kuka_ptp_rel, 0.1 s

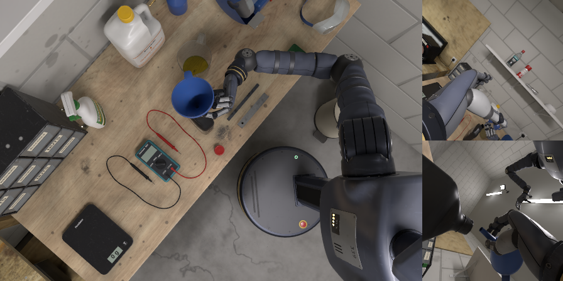R joints -25 43 23 101 -21 63 -11, 446 -367 288, 94 24 25, -29 94 20, 14, tips 15 31 125, 24 59 125, 6 60 125, -10 42 57, -22 41 52. L joints 88 51 -28 137 -105 63 -50, 359 53 690, 6 -99 -8, -100 -6 -7, 96, tips 15 12 123, 21 -106 124, 4 -106 125, -13 -107 122, -28 -104 102. Torso joints 874. Camera 436 -205 1198, -2 -7 -100, -100 8 1

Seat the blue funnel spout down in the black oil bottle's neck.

R: PTP_REL {A1 -0.49, A2 -0.44, A3 0.47, A4 0.84, A5 -1.50, A6 -1.15, A7 -1.73}
R: GRIP(0.0)
